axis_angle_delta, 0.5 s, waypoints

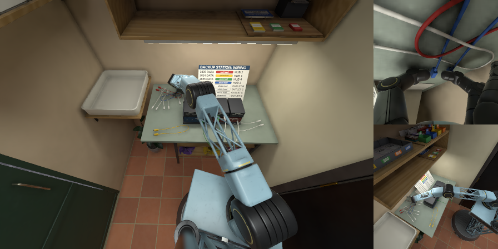R 928 498 11, 54 -19 -82, 57 80 19, 23, tips 0 -24 158, 30 124 157, 0 22 160, -30 119 162. Base. Camera 8 224 896, 53 16 -83, 28 -96 0

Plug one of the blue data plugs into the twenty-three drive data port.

position: -0.3 0.4 0.0; gripper: 2.3; thumb: 0.0 0.0 0.0; index: 0.0 0.0 0.1; middle: 0.0 0.0 0.0; ring: 0.0 0.5 -0.6
base: 0.0 0.0 0.0
